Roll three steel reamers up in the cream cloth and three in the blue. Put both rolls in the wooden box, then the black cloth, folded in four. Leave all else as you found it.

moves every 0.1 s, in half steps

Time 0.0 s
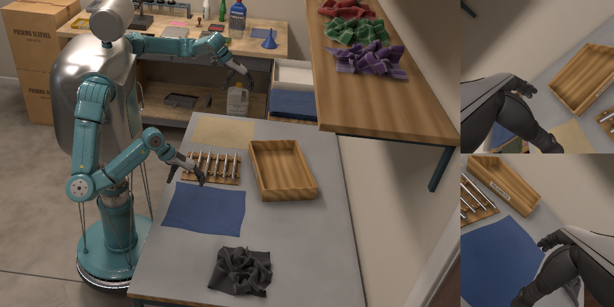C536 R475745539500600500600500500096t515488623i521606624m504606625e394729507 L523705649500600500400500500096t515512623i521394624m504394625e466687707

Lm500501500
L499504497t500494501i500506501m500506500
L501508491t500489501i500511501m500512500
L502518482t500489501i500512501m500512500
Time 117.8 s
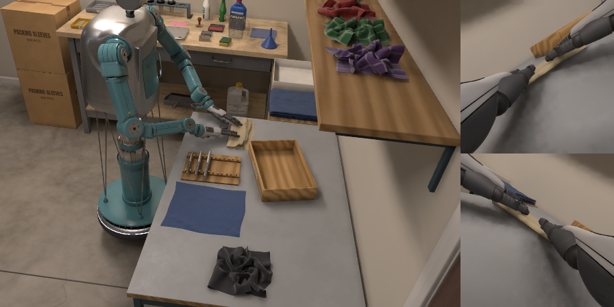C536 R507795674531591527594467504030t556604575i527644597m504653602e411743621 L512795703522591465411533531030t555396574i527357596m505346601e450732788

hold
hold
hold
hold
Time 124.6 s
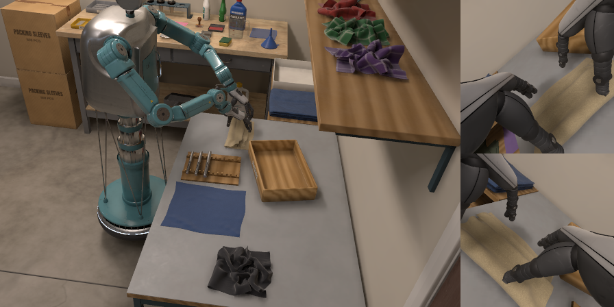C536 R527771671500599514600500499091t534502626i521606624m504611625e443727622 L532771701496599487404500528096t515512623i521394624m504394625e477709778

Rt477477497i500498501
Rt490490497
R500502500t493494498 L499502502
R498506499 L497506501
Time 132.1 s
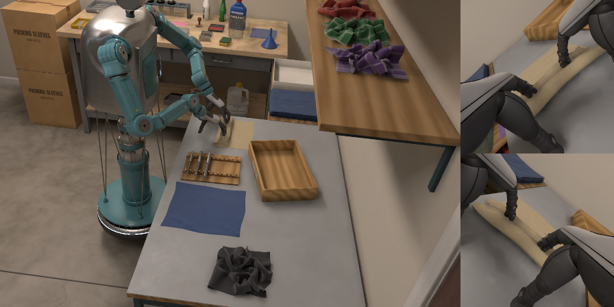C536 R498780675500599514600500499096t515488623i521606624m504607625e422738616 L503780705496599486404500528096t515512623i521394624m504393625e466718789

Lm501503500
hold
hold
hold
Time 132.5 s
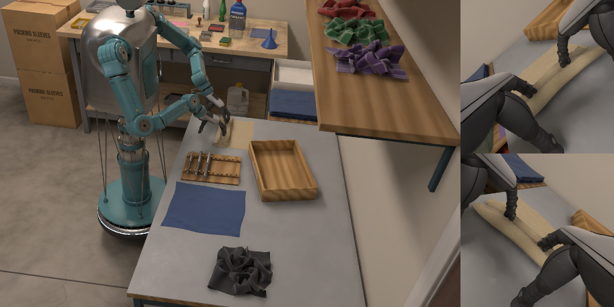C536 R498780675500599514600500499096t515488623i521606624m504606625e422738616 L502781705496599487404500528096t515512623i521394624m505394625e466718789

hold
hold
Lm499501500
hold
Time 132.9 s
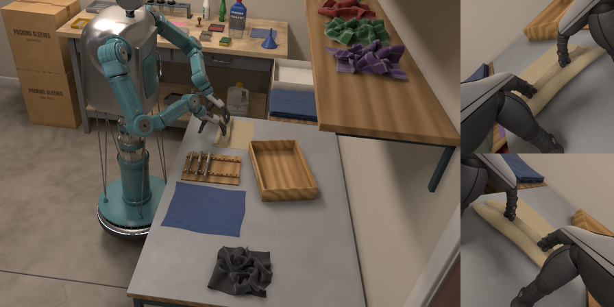C536 R498780675500599514600500499096t515488623i521606624m504606625e422738616 L502781705496599487404500528096t515512623i521394624m504395625e466718789

Lm499500500
hold
hold
Lm500499500
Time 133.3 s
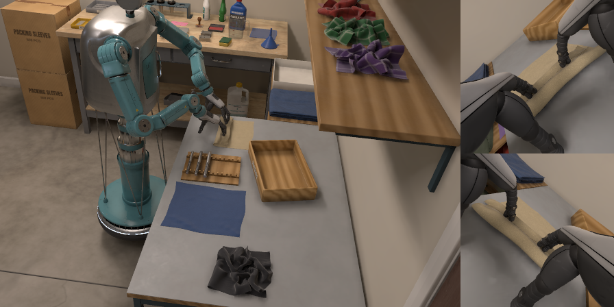C536 R498780675500599514600500499096t515488623i521606624m504606625e422738616 L502781705496599487404500528096t515512623i521394624m504395625e466718789

hold
hold
hold
hold
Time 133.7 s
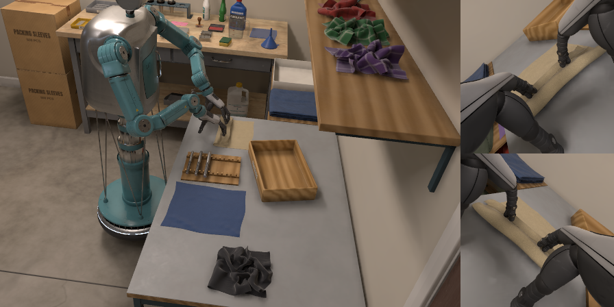C536 R498780675500599514600500499096t515488623i521606624m504606625e422738616 L502781705496599487404500528096t515512623i521394624m504394625e466718789

R500496500t500504501i500491501m500496500 L500494500t500496501i500504501m500504500
R500490500t500509502i500486502m500491500 L500488500t500491501i500509501m500510500
R500482500t500512501i500485501m500488500 L500482500t500488501i500513501m500512500
R500478500t500513500i500488500m500488500 L500478500t500487500i500512500m500512500
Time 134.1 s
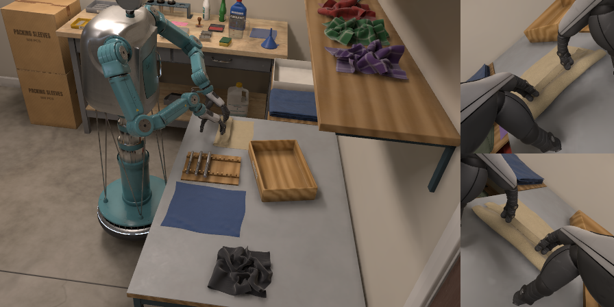C536 R498778675500599514600500499084t515496625i521593626m504598625e422737616 L502778705496599486404500528085t515503624i521404625m504403625e466718790

R500480500t500510500i500489500m500488500 L500480500t500488500i500512500m500512500
R501484498t500511500i500491500m500488500 L503486499t500488500i500511500m500512500
R509490496t500510500i500495500m500489500 L510492499t500497500i500501500m500501500
R520496494497502501500t500503500i500497500m500495500 L519496500503500499500t500492500i500503500m500501500e513488494
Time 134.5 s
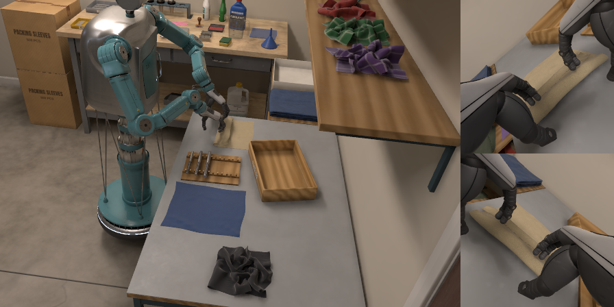C536 R499775675500599514600500499054t515511625i521581626m504581625e424737615 L504775705496599487404500528061t515490624i521415626m504415625e467716790

R536500492t500503500m500497500 L536498499504498498500t500496500i500504500m500505500
R548500487496502500500t500501500 L549498500504496498500t500496500m500505500
R558500482494504499500t500506499i500495499m500497499 L563498501504496498500t500501500i500501500m500501500
R566498480495504497500t500499500i500499500m500499500 L568500500504496498500t500494500i500504500m500501500
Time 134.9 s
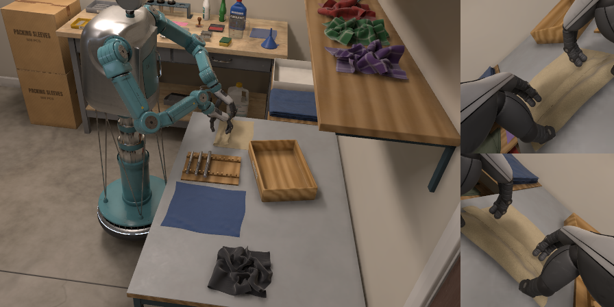C536 R510775672501600510600499497048t515515624i521577625m504579625e430735618 L515775705498599490403500526053t515487624i521420626m504418625e470714787

R569498479495504497500t500501500i500501500e545478511 L571500499507496497500t500499500i500501500m500502500
R566498480494504499500 L569498498507498497500t500496500i500504500
R558498482494504499500 L564498500505498496500t500502500i500499500
R552500485496502500500 L554500500504496498500e516486474
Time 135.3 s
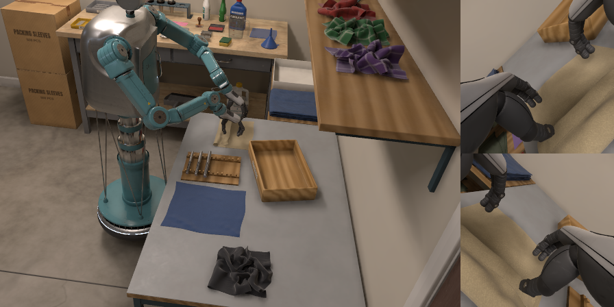C536 R524775667502600506600499494050t515514624i521579625m504579625e439730621 L529775705500600494403501524048t515484624i521422626m504421625e474712780

R542502486496502500500 L544502501504498498500
R536506487496502500500 L538506500504498498500
R531510488496502500500 L534510498504498498500
R530514490496502500500 L534514498504498498500
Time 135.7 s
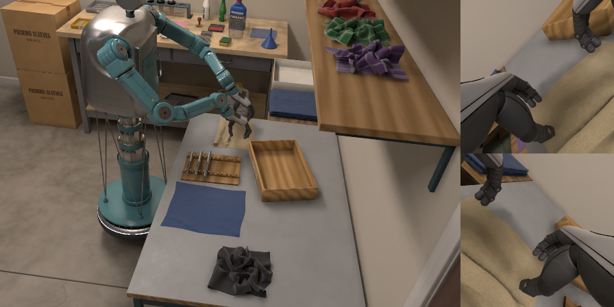C536 R531776665501600503600499493050t515514624i521579625m504579625e444727625 L538776705501600497402501522050t515485624i521421626m504421625e477710775

R527518491496502500500 L532518498506498499500
R524518491 L526518500
R516516493497500498500 L519516500503500499500
R510514495 L512514500501500498500
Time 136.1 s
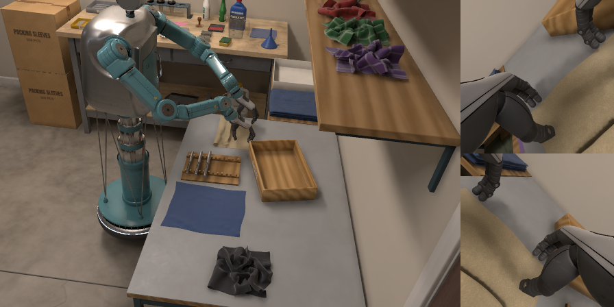C536 R535780663502600500600499493050t515514624i521579625m504579625e447725628 L542780705501600499402501522050t515485624i521421626m504421625e478711769

R506512499 L504514500
R503512499 L501512498
R500510500 L500512500
R500510500 L500510500
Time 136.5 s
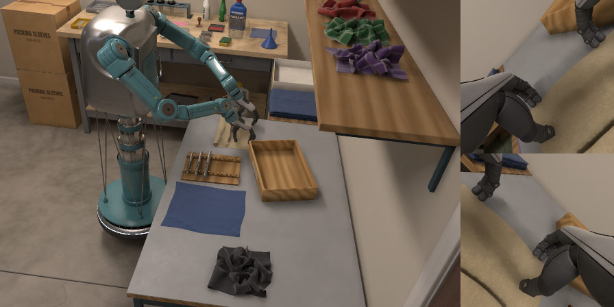C536 R536782663502600500600498493050t515514624i521579625m504579625e447725629 L543783705501600500402502522050t515485624i521421626m504421625e477712767

R500510500 L500510500
R500510500 L500508500
L500506500
R500504500
hold
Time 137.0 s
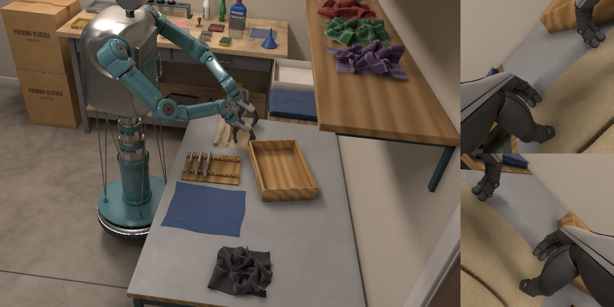C536 R536784663502600500600498493050t515514624i521579625m504579625e447726630 L543784705502600499402502522050t515486624i521421626m504421625e477713766

L500502500
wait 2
R497504501t500505500i500495500m500495500 L497502501t500495500i500505500m500505500
R496504500 L494502501
R493504500t500505500i500495500m500495500 L494502501t500495500i500505500m500505500
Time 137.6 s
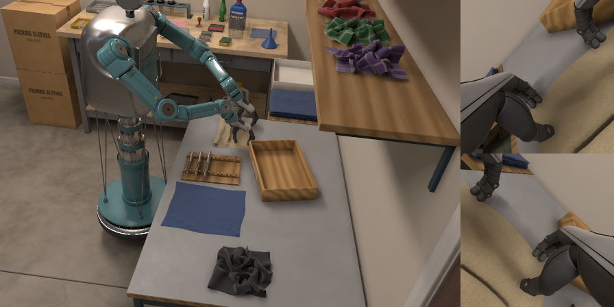C536 R536784663502600500600498493044t515517624i521576625m504575625e447726630 L542784705501600500402502522044t515483624i521424626m504424625e477713767

R493504500t500504500i500495500m500495500 L496502502t500496500i500506500m500505500
Rt500504500i500495500m500495500 L496502502t500496500i500506500m500505500
R494504499t500504500i500495500m500495500 L494502501t500496500i500506500m500505500
R493504500t500504500i500495500m500495500 L494504501t500496500i500506500m500505500
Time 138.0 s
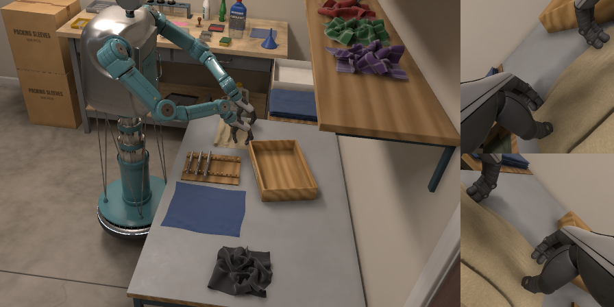C536 R535784663502600500600498493034t515521624i521570625m505569625e446726629 L541784705502600499402502522033t515478624i521431626m504430625e476713768

R493504500t500505500i500495500m500495500 L494504501t500496500i500506500m500505500
R493504500t500504500i500495500m500495500 L494502501t500495500i500506500m500505500
Rt501504500i500495500m500495500 L494504501t500495500i500506500m500505500
R496504500t501504500i500495500m500495500 L494504501t500495500i500506500m500505500
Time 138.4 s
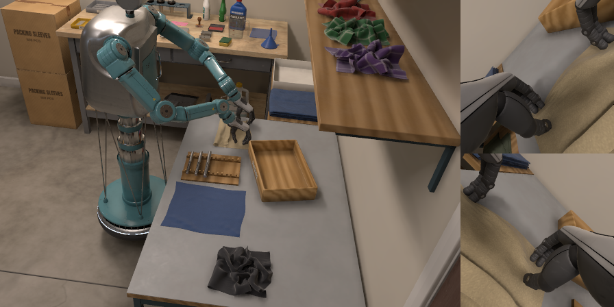C536 R533784663502600500600498493022t515526624i521563626m505563626e445727628 L540784706502600499402502521021t515473625i521438626m504436625e476713769

R493504500t501505500i500495500m500495500 L494504501t500495500i500506500m500505500
R493504500t500505500i500494500m500495500 L494504501t500495500i500507500m500505500
R494504501t500505500i500494500m500495500 L494504501t500494500i500507500m500505500
R494502501t500505500i500494500m500494500 L494504501t500494500i500508499m500505500
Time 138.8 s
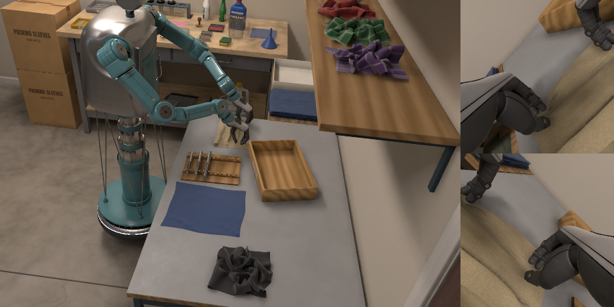C536 R532784663502600500600498493010t515531624i521557626m505557626e444728628 L539784706502600499402502522010t515468625i521445627m504443625e476714770

R493504500t500505500i500494500m500494500 L494504501t500494500i500509498m500505500
R493504500t500505500i500494499m500494499 L493504503t500494500m500505500
Rt500505500i500493498m500494499 L493504503t500493500m500505500
R497502501t500505500m500495500 Lt500492499i500502499m500506499
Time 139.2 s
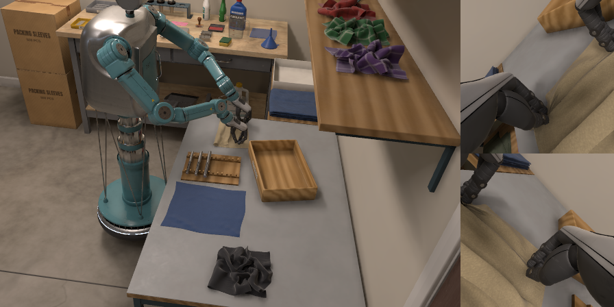C536 R531784664502600500600498493000t515536624i521550626m505550625e443728627 L538784706502600499402502522000t515464625i522451625m504448626e475714771

Rt501505500 Lt500493498i499504499m500502499
Rt501506500 Lt501487496i499508497m501504498
Rt501507499 Lt502481493i498511495m501506497
R501504498t501508499 Lt502479493i498512495
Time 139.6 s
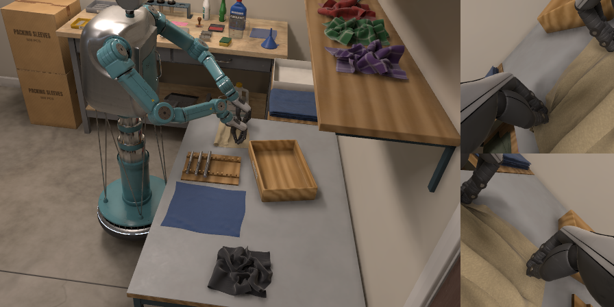C536 R531784664502600500600498493000t515539625i522548625m505547626e443728627 L538784706502600499402502522000t515462626i522451625m504450626e475714771

R501504498i499500500m500498499
Rt501511496i499495498m500496498
Rt502517493i498491496m500494496 Li500513495
Rt502518492i498489495
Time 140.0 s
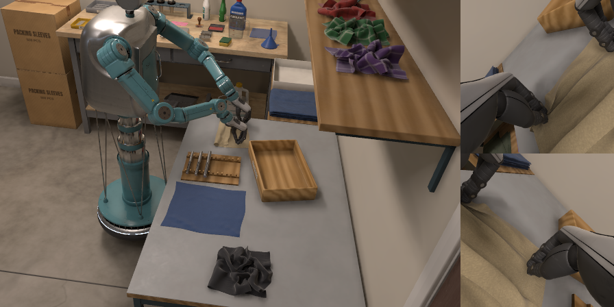C536 R531784664502600500600498493000t514542625i521549625m504547626e443729627 L538784706502600499402502522000t514461625i521452625m504450626e475714771

Lm500506497
Lt502483493i497507497
Li496506497
Rt503517494
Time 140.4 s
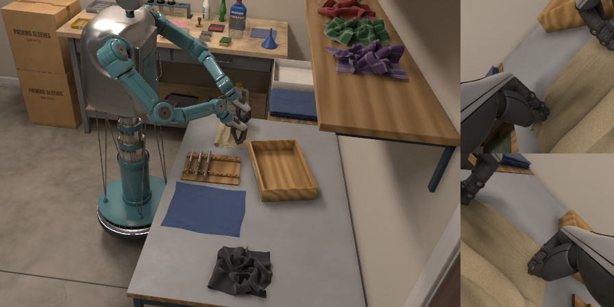C536 R531784664502600500600498493000t514542624i519550625m504546625e443729627 L538784706502600499402502521000t514458624i524456624m503450625e475714771

hold
Li497508496
hold
hold
hold
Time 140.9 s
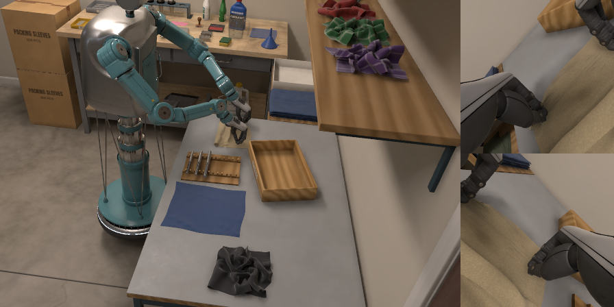C536 R531784664502600500600498493000t513542625i519550625m504546625e443729627 L538784706502600499402502522000t512458624i520454624m503450625e475714771

hold
hold
hold
hold
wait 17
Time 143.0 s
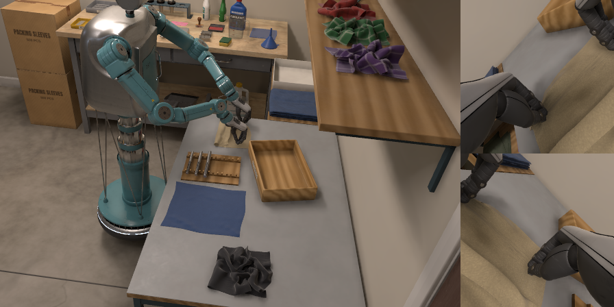C536 R531784664502600500600498493000t513542625i519550625m504546625e443729627 L538784706502600499402502522000t512458624i520454624m503450625e475714771

hold
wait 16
R501496498 L500498500e504492500
R501492498t503511496i501494498m500501499 L500492500t504490496i500504498m501501498
R502486501500500500500t502492500i502512502m499513502 L502488501t503509500i502483503m501487500
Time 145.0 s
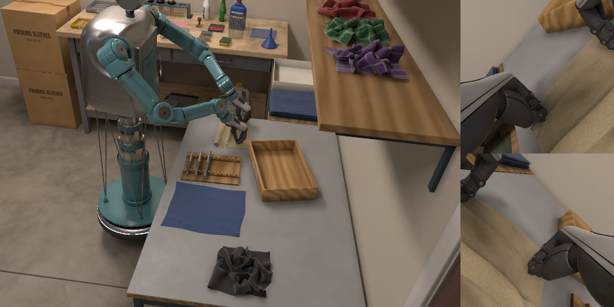C536 R531783663502600500600498493000t513542625i520550625m504547625e443728627 L538783706502600500402502522000t511457624i520454624m503449626e476713771

R501484503t502474500i501524501m500528501 L500486500t504525501i501472502m501477500
R502488501i501526500m500533502 L501488498t503529501i501468502m501474500
R503494499t500478500i500518499m501520499 L503492499t501522500i500481499
R504496500i500511499m501509499 L504496500i500490499m500490500
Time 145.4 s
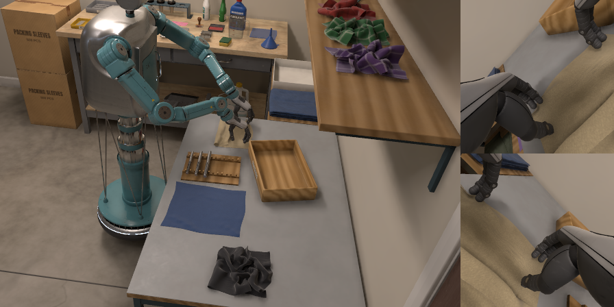C536 R531781663502600500600498493045t515518625i521576626m503579627e444728626 L538781706502600499402502522046t515484625i522423626m504422626e476712772

R504496500 L507496500m500496500
R507498500 L508498498
R510498499 L508498498
R510498499 L508498498
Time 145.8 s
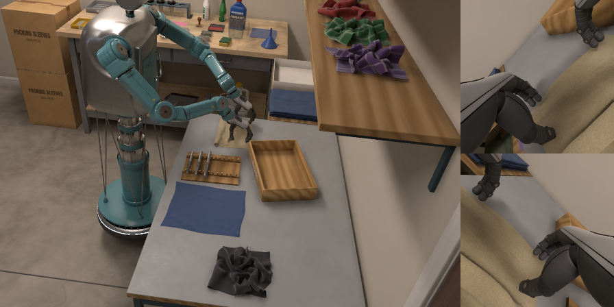C536 R532780663502600500600498492054t515512625i521581625m504581626e445727627 L539780706501600500402502521054t515488624i521419626m504419626e477711771

R509498501 L508498498
R510498499 L508498498
R510498499 L508498498
R507498500 L507498500
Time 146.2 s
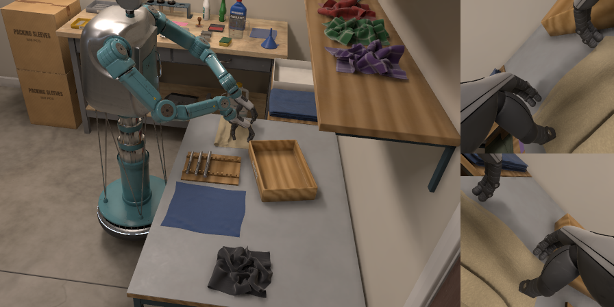C536 R535780663502600500600498493054t515512625i521581625m504581626e446726628 L541780705502600499402502522054t515488624i521419626m504419626e477711770

R506500501 L504500500
R504500500 L504500500
R503500499 L503500499
hold
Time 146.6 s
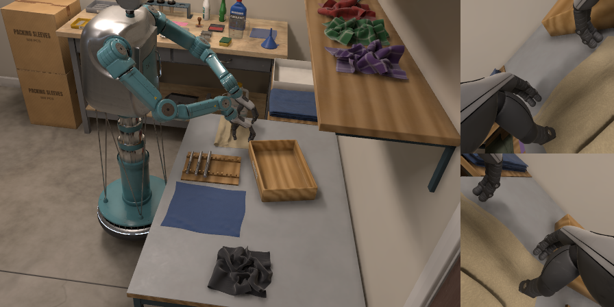C536 R536780663502600500600498493054t515512625i521581625m504581626e447725629 L542780705501600499402502522054t515488624i521419626m504419626e477711769

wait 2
Rt500495500i500505500m500505500 Lt500505500i500495500m500495500
R499500502501500503500t500490500i500510500m500510500 L497500501501500503500t500510500i500489500m500490500
R497500501500500504500t500485500i500515500m500515500 L494500501502500504500t500515500i500485500m500485500
R496498502500500504500t500484499i500516499m500517499 L494498501501500506500t500515500i499487500m500483500
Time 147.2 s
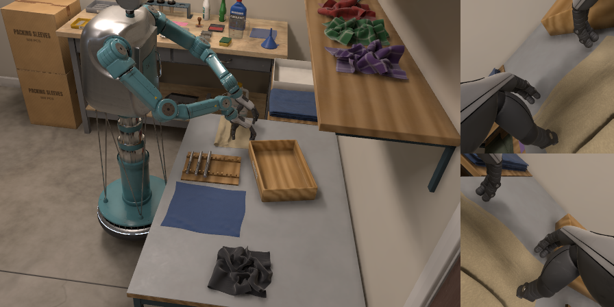C536 R535780663500600500600500493074t515503625i521591626m504591626e447725629 L541780706500600500402500521074t515498625i522408626m504409626e478711769

R494498501500500507500t500485498i500512499m500515499 L493498500500500507500t500515498i500486498m500485499
R493498503502500508500 L492498502502500508500
R493498503501500510500i500504499 L489498503502500508500i500495499
R492498502501500510500 L490496501502500508500t500502500m500499500
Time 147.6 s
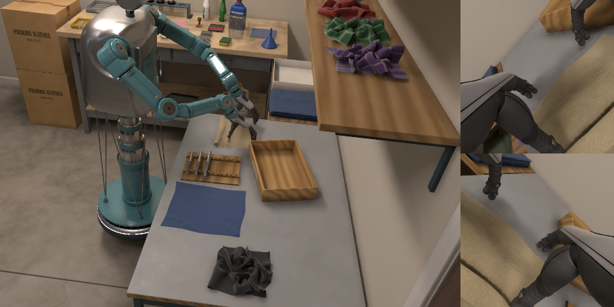C536 R534779664495600500600505492096t515488623i521604625m504606625e448724630 L539779706495600501402494521096t515512623i521394624m504394625e478710769

R492496502501500510500 L490496501502500508500
R492496502499500509500i500501500 L489498503504500509500
R493498503499500509500 L489498503501500510500
R493498503502500508500 L490498501501500510500
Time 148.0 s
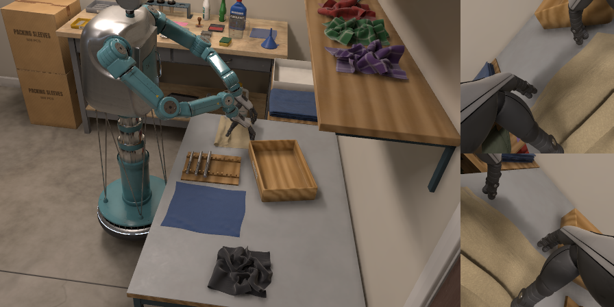C536 R532779664488599500599512493096t515488623i521606624m504606625e450723630 L537779706488599502403488521096t515512623i521394624m504394625e478709769

R494498501502500508500 L492498502502500508500
L493498500501500506500
R497500501500500504500 L494500501
L496500502501500503500
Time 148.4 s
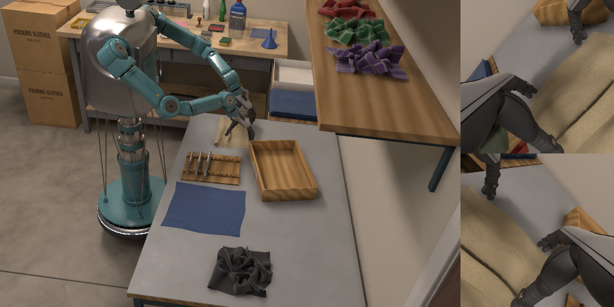C536 R531778665483599501598517493096t515488623i521606624m504606625e450722631 L535778707484599503404483521096t515512623i521394624m504394625e479709769

R499502502 L497502501
R500504500 L500504500
R500508500 L500508500
R500510500 L500510500
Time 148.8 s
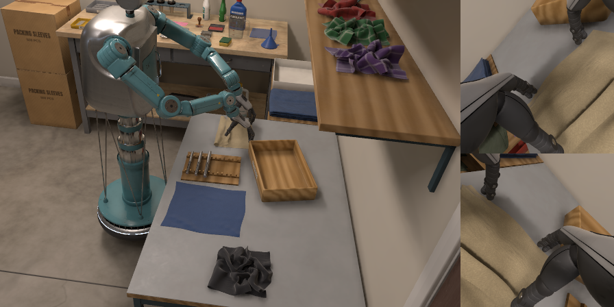C536 R531779665483599501598517493096t515488623i521606624m504606625e451722631 L535779707483598503404482521096t515512623i521394624m504394625e479709769

R500510500 L500512500
R500510500 L500512500
R500508500 L500508500
R500506500 L500506500
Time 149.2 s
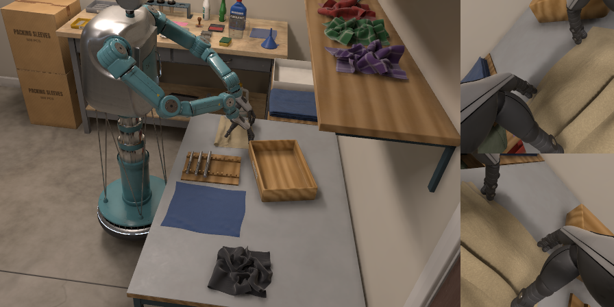C536 R531781665483599501598517493096t515488623i521606624m504606625e450723632 L535781707483598504404482521096t515512623i521394624m504394625e478710768

hold
hold
hold
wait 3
R497502501 L498500499m500499501
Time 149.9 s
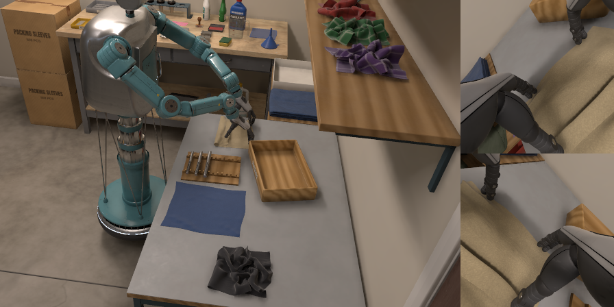C536 R531781665483599501598517493096t515488623i521606624m504606625e450723632 L535781707483599503404483521096t515512623i521394624m504394625e478710768

hold
R494500501 L496502500
R490500501 L493502500
R488500500e496504488 L490502501m501500500
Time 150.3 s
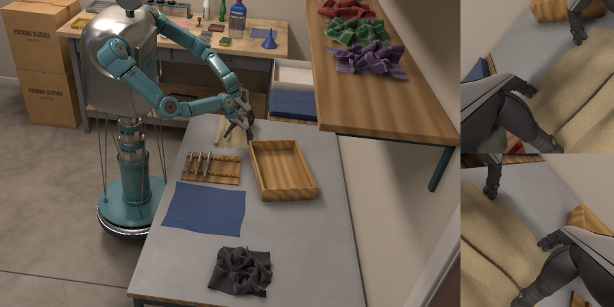C536 R529781665483599501598517493096t515488623i521606624m504606625e449723631 L534781707483599503404483521096t515512623i521394624m504392626e478710769

R488500500e496504488 L489502503
R487500502m500500501e494506491 L489502503m501501500
R485500505e491508492 L489502503m500502500
R485502502 L487502502e502496508
